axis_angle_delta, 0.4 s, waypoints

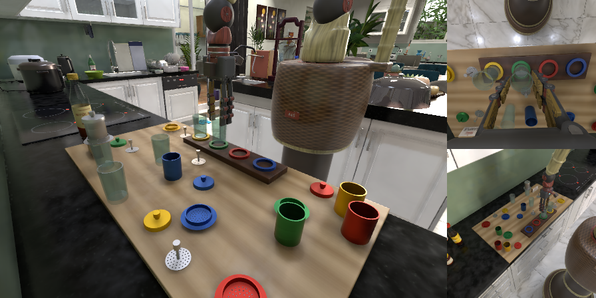R 509 -83 137, 0 0 -100, -3 100 0, 50. Camera 952 423 341, -61 -66 -43, -74 67 1

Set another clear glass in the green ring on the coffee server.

position: 0.1 -0.2 0.0; rotation: 0.64 -0.77 0.00 0.2; gripper: 4.1
